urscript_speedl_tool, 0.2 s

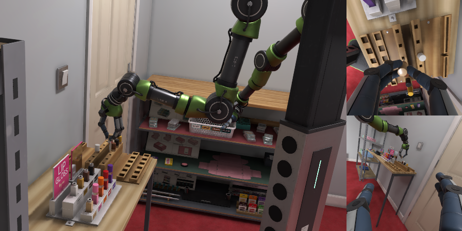R 270 592 1850, -77 -2 -63, -57 -43 70, 126, tips 0 -75 146, 12 74 147, -12 74 147. L -195 573 1430, 0 100 0, -90 0 44, 7, tips 0 12 144, 12 -12 146, -12 -13 146. Base. Camera 705, 3 31 95, 100 -10 0

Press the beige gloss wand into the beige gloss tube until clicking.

speedl(in_tool([0.000, 0.000, 0.000, 0.00, 0.00, 0.00]), a=5) # right
rq_move(0) # right
set_thumb([0.000, 0.000, 0.000]) # right
set_index([0.000, 0.000, 0.000]) # right
set_middle([0.000, 0.000, 0.000]) # right
speedl(in_tool([0.150, -0.070, -0.088, 0.03, -0.01, -0.10]), a=5) # left
rq_move(255) # left
set_thumb([0.000, 0.000, 0.000]) # left
set_index([0.000, 0.000, 0.000]) # left
set_middle([0.000, 0.000, 0.000]) # left
set_base([0.000, 0.000, 0.00])
